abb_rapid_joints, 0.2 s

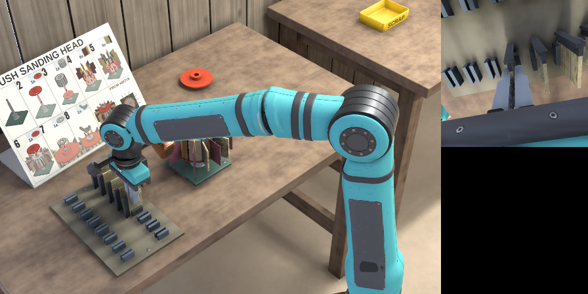R joints -34 3 106 0 70 119, 569 345 862, 0 0 -100, 100 8 0, 4. Camera -522 830 2025, 62 -43 -65, -59 -81 -3
MoveAbsJ [-34.2,3.3,106.5,0.1,69.8,119.3], vmax, fine, tool0;
g_MoveTo 3.6;

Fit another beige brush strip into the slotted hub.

MoveAbsJ [-34.1,3.4,106.3,0.1,70.1,119.2], vmax, fine, tool0;
g_MoveTo 0.0;
